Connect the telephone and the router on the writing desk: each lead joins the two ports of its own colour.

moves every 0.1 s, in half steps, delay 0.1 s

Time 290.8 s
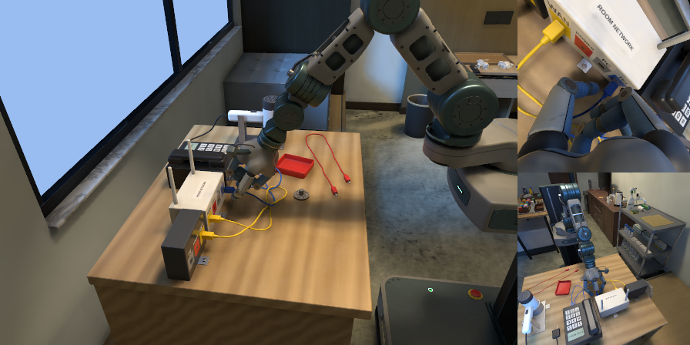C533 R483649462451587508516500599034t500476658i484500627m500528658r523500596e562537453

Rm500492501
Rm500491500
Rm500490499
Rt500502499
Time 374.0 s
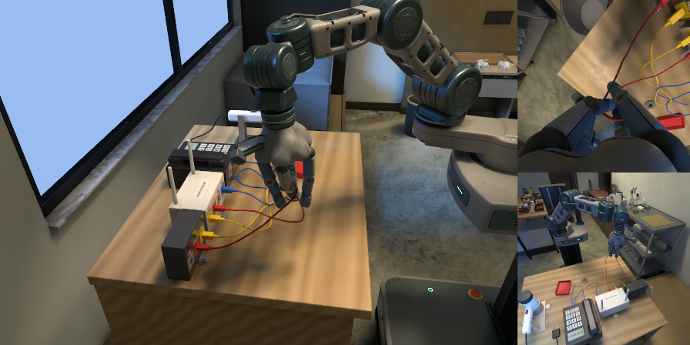C533 R514617410514599497514500599000t500513650i522500667m500528668r475500668e562544452

Rt500488502m500499500
Rt500488501
Rt500488500
Rt500486501
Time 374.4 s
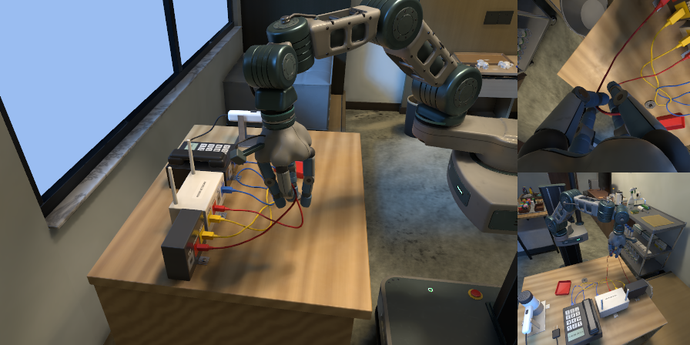C533 R514617410514599497514500599007t500500652i522500667m500526668r475500668e562544452

Rt500483503
Rt500479505
Rt500478504
Rt500477503
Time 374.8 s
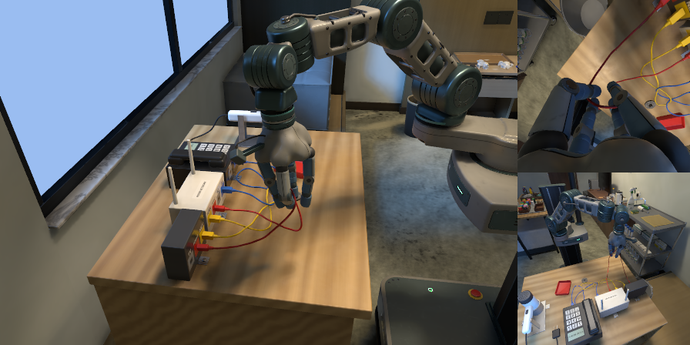C533 R514617410514599497514500599030t500477656i522500667m500526668r475500668e562544452

Rt500477502
Rt500477500
hold
hold
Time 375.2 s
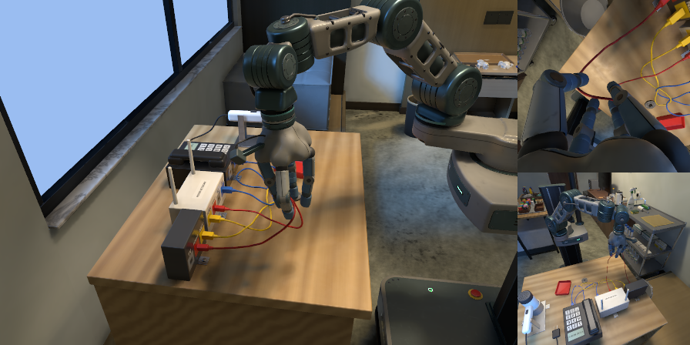C533 R514617410514599497514500599057t500449658i522500667m500526668r475500668e562544452

hold
hold
hold
hold
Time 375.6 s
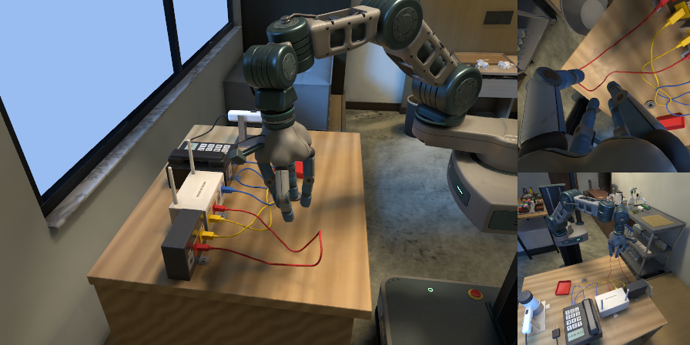C533 R514617410514599497514500599063t500444657i522500667m500526668r475500668e562544452

hold
hold
hold
hold
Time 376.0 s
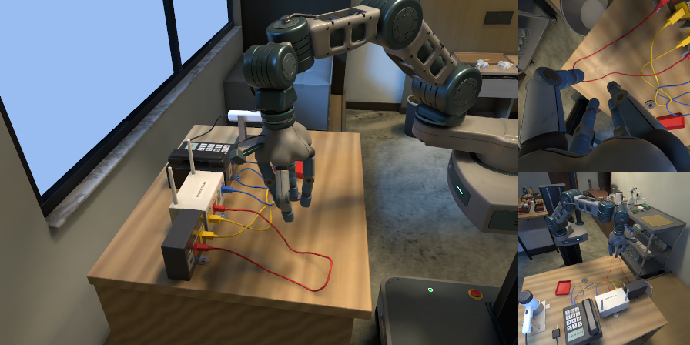C533 R514617410514599497514500599063t500444657i522500667m500526668r475500668e562544452

hold
Rt500497501i506500501m500506501r494500501
Rt500487503i527500502m500526501r474500501
Rt500474503i552500498m500549497r451500497
Rt500468500i559500492m500557491r442500491
Rt500476497i550500488m500547488r452500488
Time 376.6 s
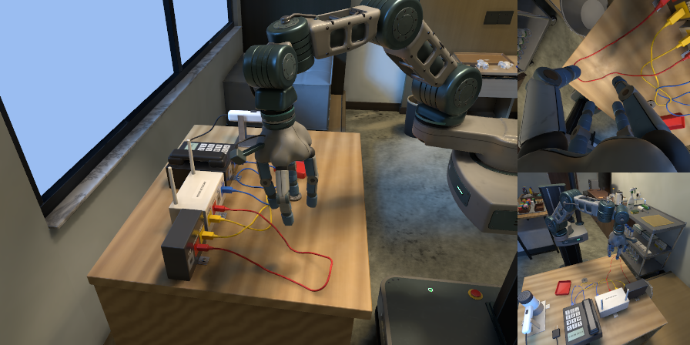C533 R514617410514599497514500599096t500431660i543500669m500546669r454500669e562544452

Rt500487497
Ri515500494
hold
hold
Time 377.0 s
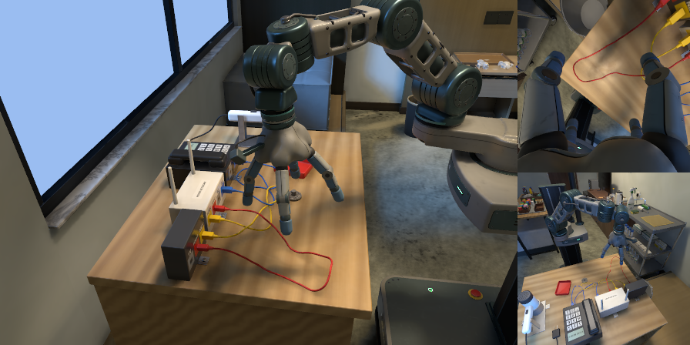C533 R514617410514599497514500599160t500407657i591500658m500592658r408500658e562544452

R502498508500500504500
R507494520501498510500
R513488538502496517500e559488539
R519484550500494523500e579466543
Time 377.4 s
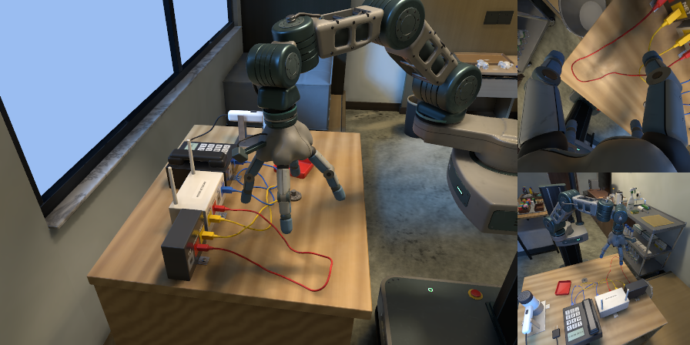C533 R515617412511599498514500599160t500406657i593500658m500593657r406500657e565545455

R524482562502492529500
R525480572503492532500
R525480577503492534500
R527480578505492535500
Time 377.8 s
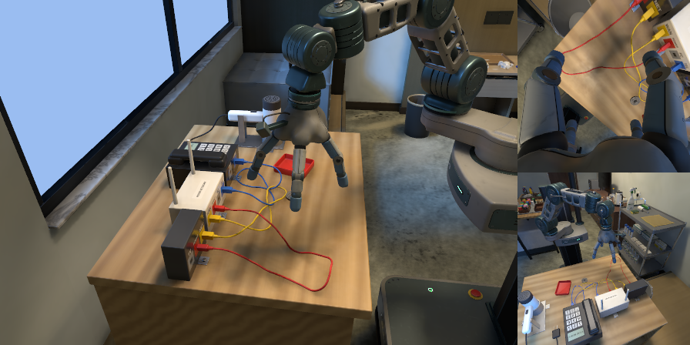C533 R519613424491600499509502600160t500406657i593500658m500593657r406500657e583537465

R528480576503492534500
R527480573503492534500
R523484569504492530500
R520486560503494527500
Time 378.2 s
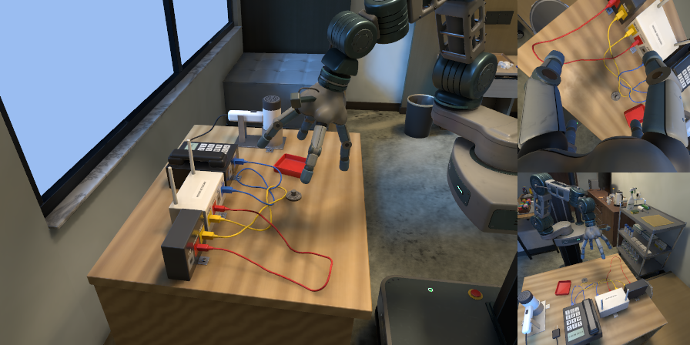C533 R523609441466594499502501600160t500406657i593500658m500593657r406500657e603528479

R516488548501496522500
R512490535501496514500
R507496520502498508500
hold
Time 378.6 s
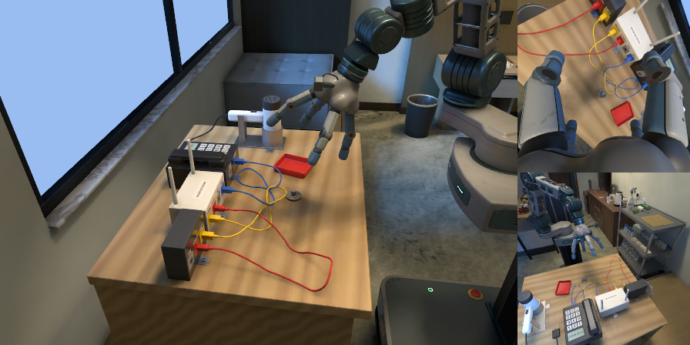C533 R527606452451587499498500600160t500406657i593500658m500593657r406500657e616524487

hold
hold
hold
hold
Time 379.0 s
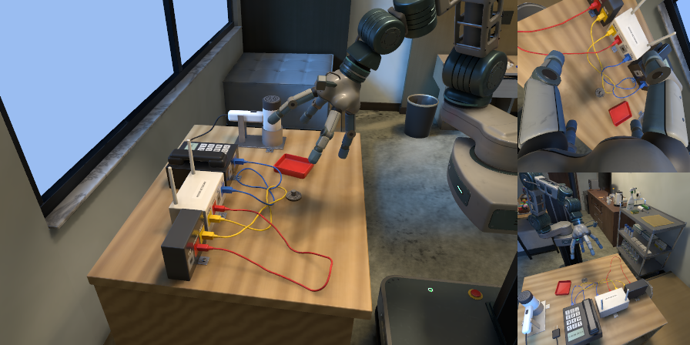C533 R527606453450586499498499600160t500406657i593500658m500593657r406500657e617524487

hold
hold
hold
hold
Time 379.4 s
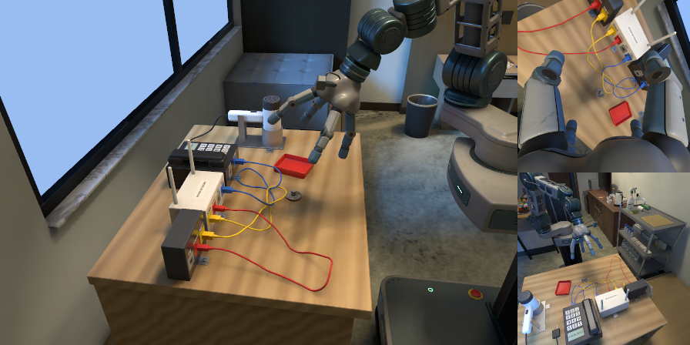C533 R527606452450587499498499600160t500406657i593500658m500593657r406500657e617524487

hold
hold
hold
hold
